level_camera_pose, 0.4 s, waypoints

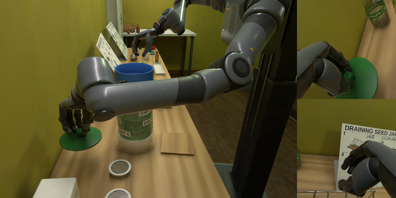R -40 245 1036, -21 91 -36, -94 -9 32, 23, tips 16 27 123, 25 66 125, 6 66 125, -14 67 121. L -193 346 522, -7 100 -1, 74 5 -67, 15, tips 17 -30 123, 25 -62 125, 6 -63 125, -13 -57 121. Base. Camera 1273, 0 43 90, 100 -1 0
R490561509479591464406491532023t500500500i500500500m500500500r500500500 L452587381493600499574505433015t500500500i500500500m500500500r500500500 B500500500

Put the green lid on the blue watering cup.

Ri500501500m500500499 L452562381493600500574505433000t502483494i499511496m500506498
